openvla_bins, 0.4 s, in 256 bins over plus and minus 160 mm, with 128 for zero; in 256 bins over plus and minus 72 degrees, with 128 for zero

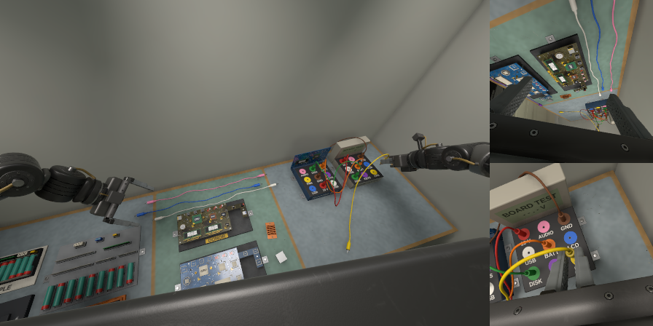R 626 -7 796, -9 5 100, 99 -11 9, 11. L -341 141 597, 57 43 70, 21 -90 38, 110. Base. Head -9 53. Camera 765, 0 -60 -80

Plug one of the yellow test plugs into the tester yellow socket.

128 145 151 128 128 128 0 128 128 128 128 128 128 255 128 128 128 128 128
